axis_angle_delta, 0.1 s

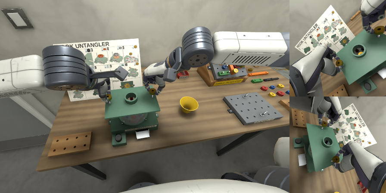R 440 -105 192, 0 0 -100, 70 71 0, 11, tips 15 29 124, 16 64 125, 6 45 62, -10 43 56, -22 42 51. L 441 71 192, 0 0 -100, -99 14 0, 11, tips 15 -29 124, 16 -64 125, 7 -45 63, -11 -43 56, -22 -42 51. Base. Head -10 49. Camera 127 -14 523, 65 -12 -75, -18 -98 0

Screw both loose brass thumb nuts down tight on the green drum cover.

right position: 0.0 0.0 -0.3; gripper: 0.0; thumb: 0.2 1.7 -0.5; index: 0.2 -1.6 -0.5; middle: 0.0 0.0 0.0; ring: 0.0 0.0 0.0; little: 0.1 0.0 0.1
left position: 0.1 0.0 -0.3; gripper: 0.0; thumb: 0.1 -1.7 -0.5; index: 0.2 1.7 -0.6; middle: 0.0 0.0 0.0; ring: 0.0 0.0 0.0; little: 0.0 0.0 0.0
base: 0.0 0.0 0.0
head: -0.1 0.0
